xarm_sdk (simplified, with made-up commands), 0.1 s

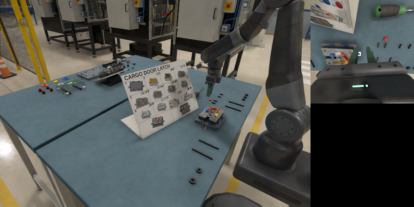R 422 -207 98, 0 1 -100, 10 -100 -1, 25. Base. Camera 174 696 553, 49 -71 -52, -82 -58 2
arm.set_servo_cartesian([421.6, -206.6, 97.9, -179.4, -0.2, 5.5])
arm.set_gripper_position(191)
base.move(0.0, 0.0, 0.0)

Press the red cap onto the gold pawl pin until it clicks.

arm.set_servo_cartesian([441.2, -266.5, 96.2, -180.1, 0.0, 1.5])
base.move(-0.1, -0.1, 0.0)
